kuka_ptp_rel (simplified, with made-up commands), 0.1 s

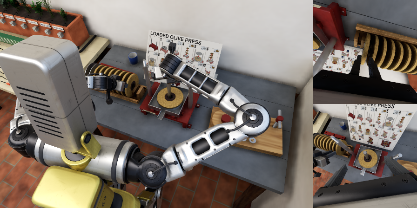R joints 124 56 -102 121 -91 69 48, 459 -170 340, 54 19 -82, 34 -94 0, 110. L joints 87 38 -100 113 44 -67 77, 519 99 158, 63 -11 -77, 17 99 0, 22. Torso joints 391. Base. Camera -142 -334 999, 55 22 -81, 25 -96 -9

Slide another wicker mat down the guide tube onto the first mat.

R: GRIP(110.0)
L: PTP_REL {A1 -0.93, A2 -0.72, A3 -0.20, A4 -1.97, A5 -0.60, A6 1.34, A7 -0.61}
